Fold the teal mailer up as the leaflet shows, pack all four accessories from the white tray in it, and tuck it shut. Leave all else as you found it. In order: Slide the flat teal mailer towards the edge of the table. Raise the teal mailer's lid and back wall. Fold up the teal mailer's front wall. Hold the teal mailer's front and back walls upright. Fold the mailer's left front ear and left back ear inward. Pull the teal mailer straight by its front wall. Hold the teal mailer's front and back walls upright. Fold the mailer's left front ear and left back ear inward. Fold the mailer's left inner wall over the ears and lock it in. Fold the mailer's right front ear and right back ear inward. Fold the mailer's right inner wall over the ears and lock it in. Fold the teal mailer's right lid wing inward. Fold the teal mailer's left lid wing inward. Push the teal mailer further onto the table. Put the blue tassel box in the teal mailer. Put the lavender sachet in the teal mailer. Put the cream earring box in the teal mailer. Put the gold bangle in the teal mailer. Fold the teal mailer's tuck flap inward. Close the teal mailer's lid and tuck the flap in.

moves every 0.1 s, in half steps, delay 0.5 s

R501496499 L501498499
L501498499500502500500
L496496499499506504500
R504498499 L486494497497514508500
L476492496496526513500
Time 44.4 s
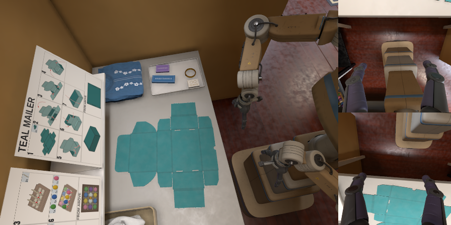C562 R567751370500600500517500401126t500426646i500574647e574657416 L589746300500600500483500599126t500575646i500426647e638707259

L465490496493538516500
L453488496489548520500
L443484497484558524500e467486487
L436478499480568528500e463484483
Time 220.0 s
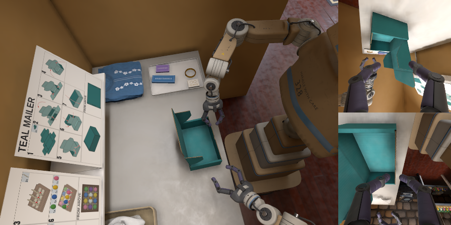C562 R532743356507591458599499515020t500482646i500518647e558671430 L534733293448550569420500440064t500541646i500460647e623692223

R503474503e501480493 L503472503e496484510
Re500494494 L503488503e497496508
hold
hold
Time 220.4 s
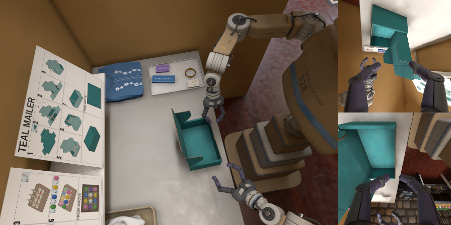C562 R532735356507591458599499515020t500482646i500518647e558664430 L534726293448550569420500440064t500541646i500460647e623686224

hold
hold
R507502555503492506500t500490500i500509500 L506502506493508501500t500491500i500509500
R511508607508482511500t500479500i500521500 L510510510487516501500t500488500i500512500
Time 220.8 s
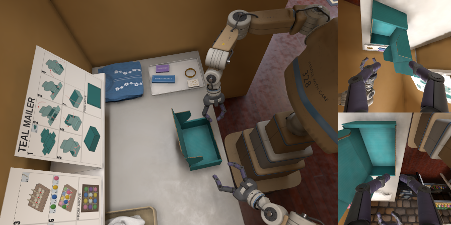C562 R532730356507591458599499515020t500482646i500518647e558660430 L534721293448550569420500440064t500541646i500460647e623682225

R513510632510476510500t500477500i500523500 L511514517484520501500t500488500i500512500
R513512634510476510500 L511514514484520501500t500488500i500512500
R514512630510476510500 L511514511487522501500t500496499i500505499
R515510629513476510500t500498500e528476579 L513516510487522501500t500490497i500515496
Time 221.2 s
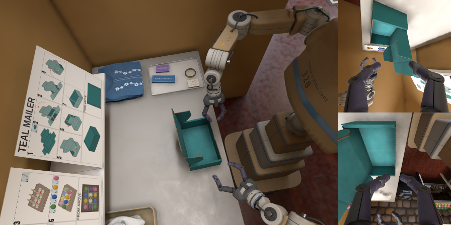C562 R533731357507591459599500516021t500481646i500518647e558660430 L534721293448550569420499440064t500541646i500460647e623683225

R514510630513474510500e532474575 L511516511487522501500t500497499i500504499
R513510629511474508500e537484568 L511514511489522503500t500490498i500513496
R513512629511476506500 L511514511490522501500t500501502i500497502
R514512630511476506500 L511516511490522501500t500496500i500507499
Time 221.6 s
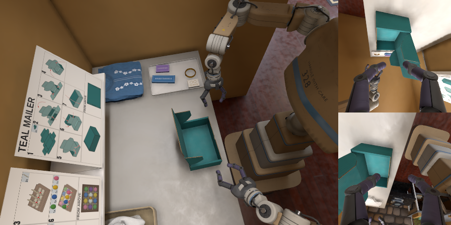C562 R534734384505594466595507531066t500458646i500541647e561660449 L536725295457557571412493453034t500525646i500474647e619682227

R513510629513476507500 L511514511490522501500t500504502i500494503
R515512626513474507500e541486547 L514516511490524501500t500503501
R514510624513474507500e541482541 L511514511493524501500
R513510626511476506500 L510514510494524503500
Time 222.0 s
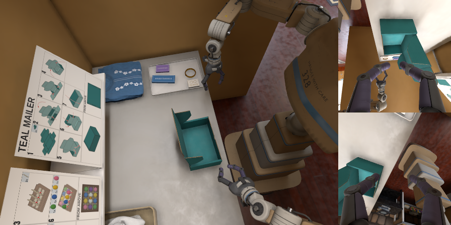C562 R537737411503597474587510549069t500457646i500542647e568656466 L538729297468562572406488469017t500518644i500484644e614681229

R513512626513476504500 L511518508494522503500i500499500
R513510623513474504500 L513516510494522503500
R513510626513474504500 L513516510496524501500
R511510624513474504500 L510514510496524501500
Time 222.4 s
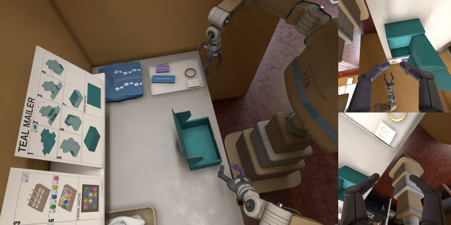C562 R539739435503598482577510563069t500457646i500542647e578655479 L540733299478566572402486484022t500520646i500481646e608679233

R513512626513474504500 L513516510496524501500
R513510617513476504500 L511514508499522501500
R510504572511486503500 L508508506499514501500
R506498525507494501500
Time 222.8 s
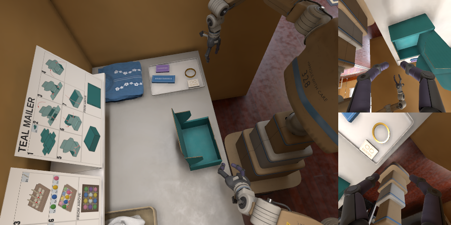C562 R542743466502600491562506578069t500457646i500542647e588655487 L543737302491569572401483503026t500521646i500479647e603678237

L504498496500502500500
hold
hold
hold
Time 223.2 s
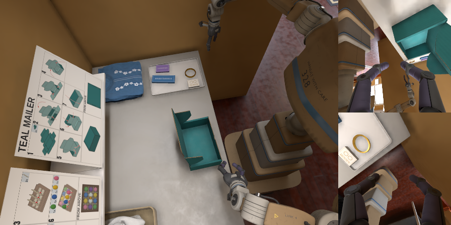C562 R544746491500600498548502588069t500457646i500542647e594656491 L545741304502570572404483520026t500521646i500479647e596677243

hold
R501496496
R501494493 L506498497
hold
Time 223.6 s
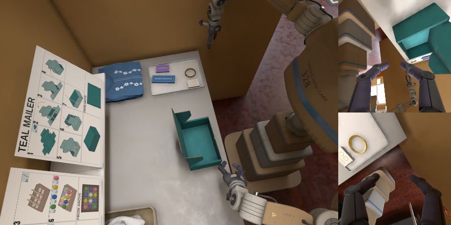C562 R544745492500600500547500588069t500457646i500542647e594657492 L545741304503570571404483522026t500521646i500479647e595676244

R503496497 L504498499
hold
hold
B501499503
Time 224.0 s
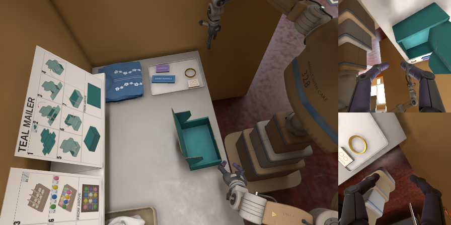C562 R544746492500600500547500588069t500457646i500542647e594657491 L545741304503570571404483522026t500521646i500479647e595676244

B506495513
B515488528
B523482544
B530478556
B534474564
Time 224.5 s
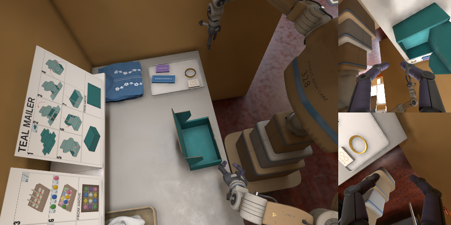C562 R544745492500600500547500588069t500457646i500542647e594657491 L545741304503570571404483521026t500521646i500479647e595676244

B536473569
B536473569
B534475563
B529479553
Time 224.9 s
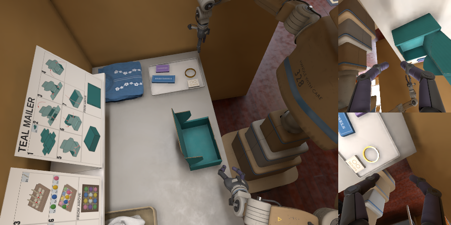C562 R523745485500600500538500593069t500457646i500542647e577657490 L543741298496570571402483512026t500521646i500479647e598676244

B522484541
B513489526
hold
hold
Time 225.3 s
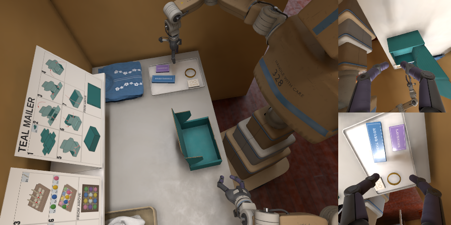C562 R483745467500600500519500598069t500457646i500542647e537657483 L540741288482570569402483492026t500521646i500479647e605676245

hold
hold
hold
hold
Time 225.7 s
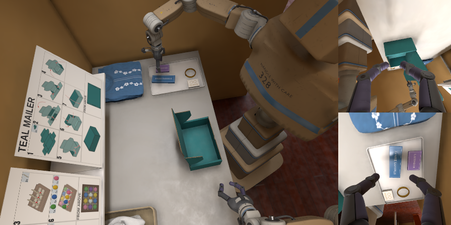C562 R464746454500600500508500600069t500457646i500542647e512656475 L539741282475570567403483482026t500521646i500479647e610676246

hold
hold
hold
hold
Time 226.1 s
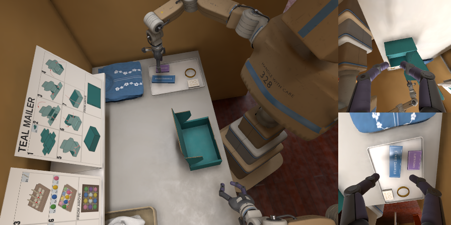C562 R465745455500600500509500600069t500457646i500542647e511657474 L540741282475570567403483482026t500521646i500479647e610676246

R504534499
R506572500
R506590500
R506584500
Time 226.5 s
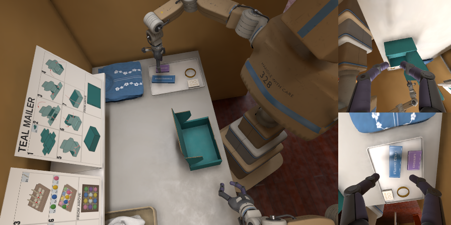C562 R465745455500600500509500600069t500457646i500542647e512657474 L540741282475570567403483482026t500521646i500479647e609676246

R506552500
hold
hold
R504496499
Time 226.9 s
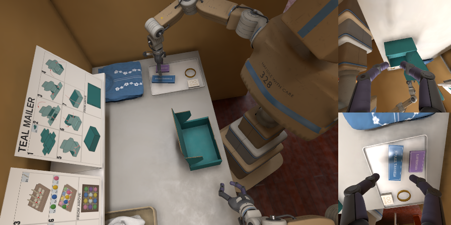C562 R465756455500600500509500600069t500457646i500542647e510659473 L540741282475570567403483482026t500521646i500479647e609676246

R503500500
R500514500
R494530500
R494538500500498500500
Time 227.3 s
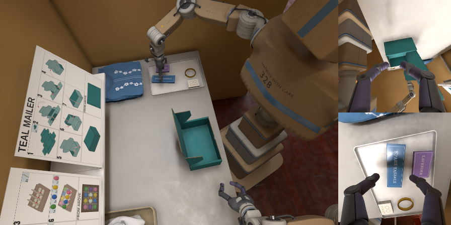C562 R466765455500600500509500600069t500457646i500542647e509664470 L540741282475570567403483482026t500521646i500479647e609676246

R494538500
R497532500
R501528499
R503526500
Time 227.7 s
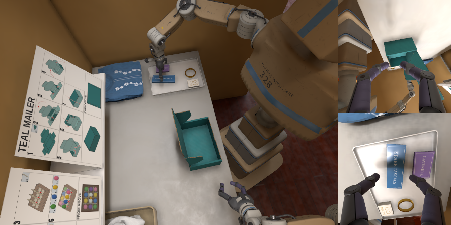C562 R465768455500600500509500600069t500457646i500542647e509665470 L540741282475570567403483482026t500521646i500479647e609676246

R503526500
R503514500
hold
hold
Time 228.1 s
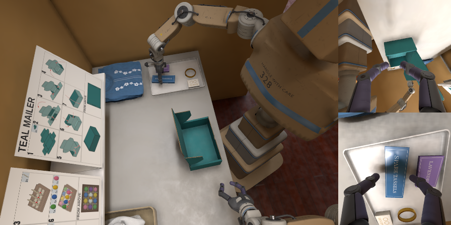C562 R464776455500600500508500600069t500457646i500542647e506670464 L540741282475570567403483482026t500521646i500479647e609676246

R504498501t500506500i500494500
Rt500512500i500488500
R504498501t500512500i500488500
Rt500506500i500488500
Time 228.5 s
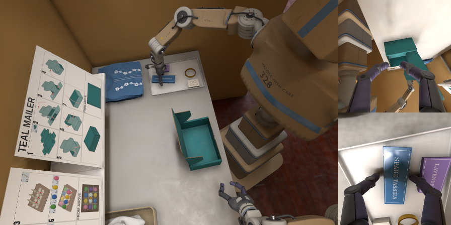C562 R464780455500600500508500600069t500457646i500542647e505673462 L540741282475570567403483482026t500521646i500479647e609676246

Rt500501500i500499500
Rt500505499i500492499
R504494499t500511497i500486497
R504472499t500514497i500481496
R506448494500502500500
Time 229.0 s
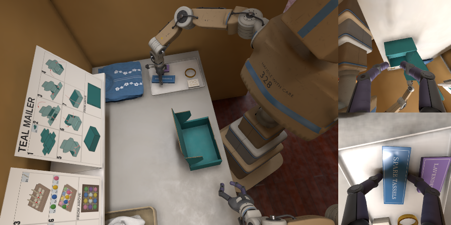C562 R464780456500600500508500600053t500466646i500536647e506673462 L540741282475570567403483482026t500521646i500479647e609676246

R525430469497510500500t500513497i500480495
R552426439496520499500
R575432411496530499500
R589440394496538499500e508474514
R593452390494546497500
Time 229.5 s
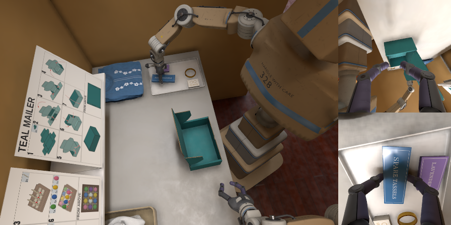C562 R464777455500600500508500600049t500468646i500534647e506672464 L539741282475570567403483482026t500521646i500479647e609676246

R591466401493552496500
R596474404490562496500
R603476402489574497500
R606478400489580497500
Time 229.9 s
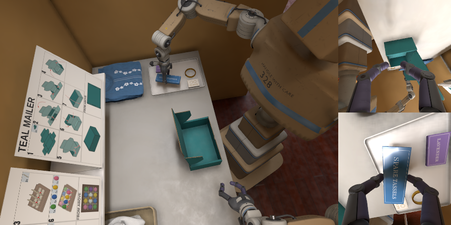C562 R473765444499600498521502598049t500469646i500534646e510664472 L540741282475570567403483482026t500521646i500479647e609676246

R605482398487578496500e458500421
R595484394490572493500
R579486395493560490500
R565490387493544496500
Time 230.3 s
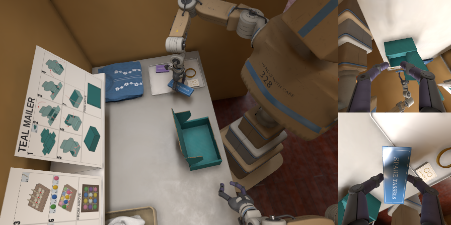C562 R494756420498600493561507579049t500469646i500534646e510662472 L540741282475570567403483482026t500521646i500479647e609676247

R548496384494526500500
R533498374500512500500e499494346
R517500370507504496500e518478349
R502502366513500493500e531478361
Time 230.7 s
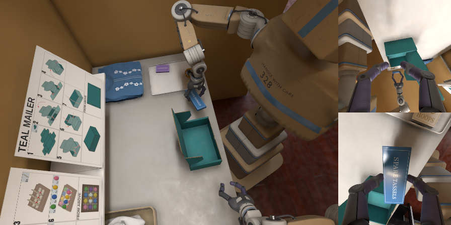C562 R514753398495599487593509535049t500469646i500534646e502663456 L540741282475570567403483482026t500521646i500479647e609676246

R487506366514500492500
R473518385513500493500
R462532408511500494500
R466566449
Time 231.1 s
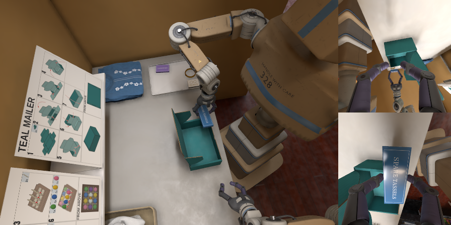C562 R523753372494599488598509519049t500469646i500534646e497663423 L540741282475570567403483482026t500521646i500479647e609676246

R477590480
R487592499
R494576506
R497554506
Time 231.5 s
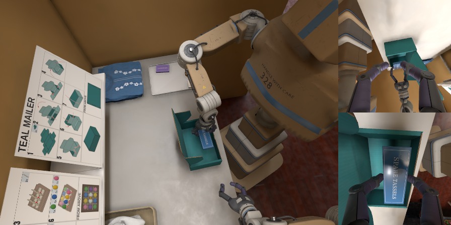C562 R519756346500600499598500519049t500469646i500534646e506662395 L540741281475570567403483482026t500521646i500479647e610676246

R499534507
R500514506
hold
hold
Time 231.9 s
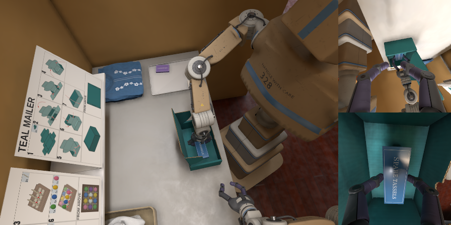C562 R515774341501600501598499519049t500469646i500534646e513673386 L540741282475570567403483482026t500521646i500479647e610676246

hold
hold
hold
hold
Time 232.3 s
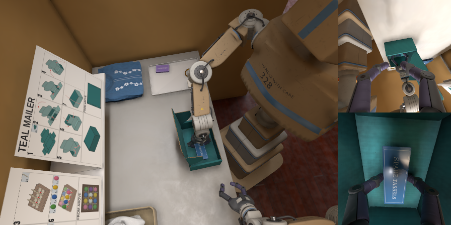C562 R515781341500600500598500520049t500469646i500534646e515679385 L540741282475570567403483482026t500521646i500479647e610676246

R499498507
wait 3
R501498504500502500500t500508499i500488498
Rt500501500i500498500
Rt500498500i500502500
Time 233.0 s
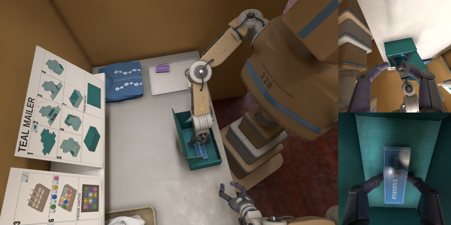C562 R515781341500600500598500520049t500469646i500534646e515679386 L540741282475570567403483482026t500521646i500479647e610676246

Rt500497500i500504500
Rt500491500i500508500
Rt500491500i500508500
Ri500508500
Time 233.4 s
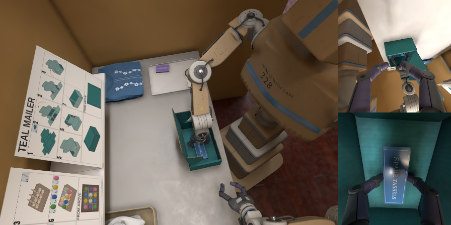C562 R515781341500600500598500519049t500468646i500534646e515679386 L540741282475570567403483482026t500521646i500479647e610676246

Rt500498500i500506500
R501496501i500505500
Rt500501500
R500486503i500499500
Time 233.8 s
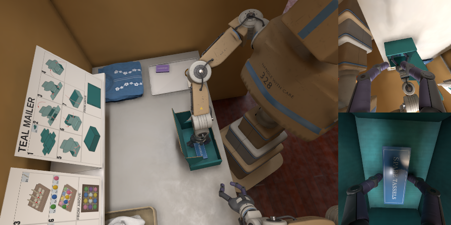C562 R515781342500600500598500519061t500462646i500539646e515679386 L540741282475570567403483482026t500521646i500479647e610676246

R501466504i500496500
R503436506i500495500
R508394508
R521378524499500501500
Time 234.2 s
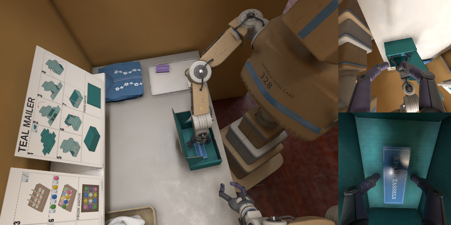C562 R515781341500600500598500519071t500457646i500545646e515679386 L540741282475570567403483482026t500521646i500479647e610676246

R537404557494498503500
R544442592490498504500
R532470620486500506500
R517486639486500506500
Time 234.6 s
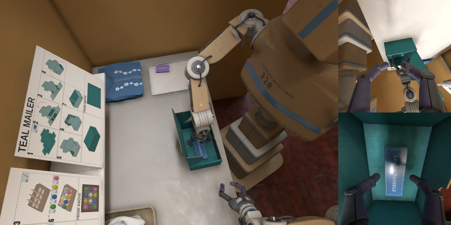C562 R515774341500600500598500519068t500458646i500543646e513675387 L540741282475570567403483482026t500521646i500479647e610676246

R503494647487500504500e467496643
R497496624492500503500e482496629
R500498568e494502571
R503498520500500500500
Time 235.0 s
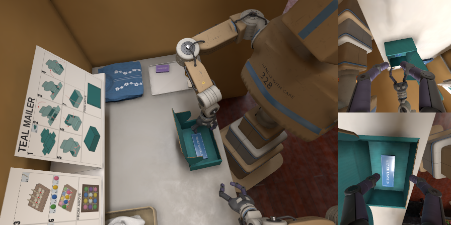C562 R522754355496600493598505519067t500458646i500541646e504663400 L540741282475570567403483482026t500521646i500479647e610676246

hold
R503498500
hold
R496498524503500497500t500490500i500510500
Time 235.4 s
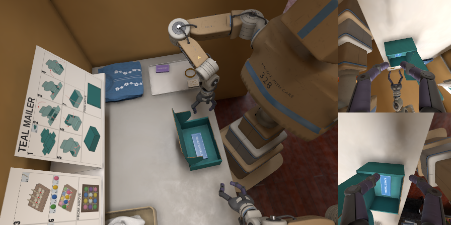C562 R522752379492598484598511519067t500458646i500541646e497662427 L540741282475570567403483482026t500521646i500479647e610676246

R479498575506500492500t500480500i500520500
R460498622507502493500
R443500647506504500500
R432500653506506503500
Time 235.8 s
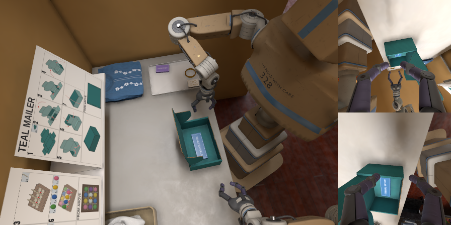C562 R522753382492598484598511519067t500458646i500541646e497663430 L540741282475570567403483482026t500521646i500479647e609676246

R419502654510508501500
R411502654516510499500
R405504651517510497500
R399504646518510499500
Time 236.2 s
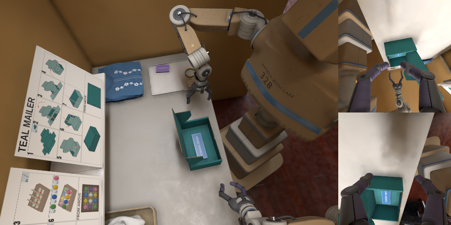C562 R516753399496599488598506518103t500440646i500559647e499662448 L540741282475570567403483482026t500521646i500479647e610676246

R402506637520510497500e501494504
R407508627520512497500e482494482
R411508614520510500500e467496467
R421510599518508501500
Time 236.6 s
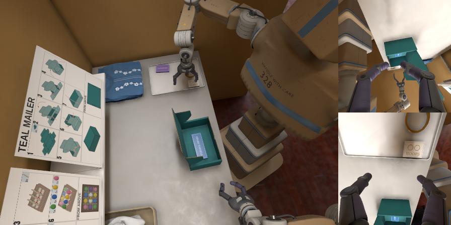C562 R498754432496600496599505513106t500438646i500561646e516662479 L540741282475570567403483482026t500521646i500479647e609676246

R433512578516508501500
R450520558513506501500
R469534534
R484538513506500503500
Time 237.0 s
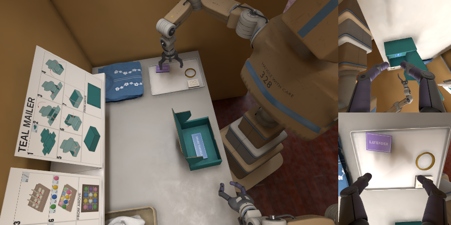C562 R478756461500600507600500505106t500438646i500561646e519662482 L540741282475570567403483482026t500521646i500479647e609676246

R494522503
hold
hold
R503496497
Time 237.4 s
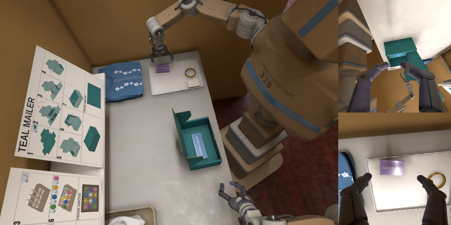C562 R465760477501599515600499500106t500438646i500561646e512663474 L540741282475570567403483482026t500521646i500479647e609676246

hold
R503496497
R504496493
hold
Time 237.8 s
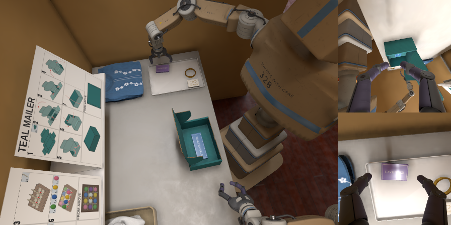C562 R464765478500598517600500500106t500438646i500561646e509666471 L540741282475570567403483482026t500521646i500479647e610676246

hold
hold
R504530496500502500500
R503562494
R501558496
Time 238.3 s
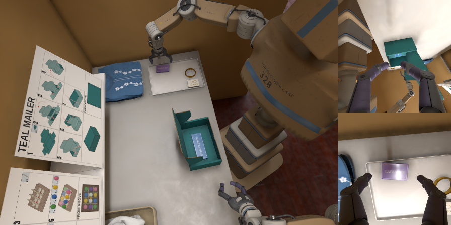C562 R464765478500598517600500500106t500438646i500561646e509666471 L540741282475570567403483482026t500521646i500479647e609676246

R501538496
R503526497
R504524499
R504514501
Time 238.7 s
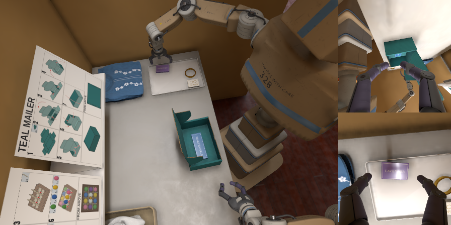C562 R464767477500598517600500500106t500438646i500561646e509668469 L540741282475570567403483482026t500521646i500479647e609676246

R503502500
hold
hold
hold
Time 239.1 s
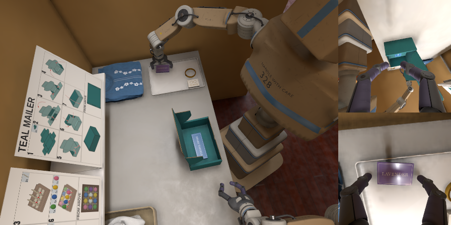C562 R464778476501598518600499499106t500438646i500561646e507674464 L540741282475570567403483482026t500521646i500479647e610676246

hold
hold
R504494501
hold
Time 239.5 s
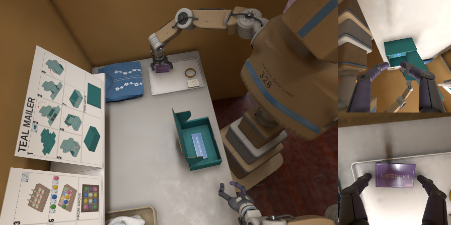C562 R464780476500598518600500499106t500438646i500561646e507676463 L540741282475570567403483482026t500521646i500479647e609676246

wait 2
Rt500515500i500487500
hold
Ri500488500
Rt500498500i500499500
Ri500491501
Rt500503500i500484500
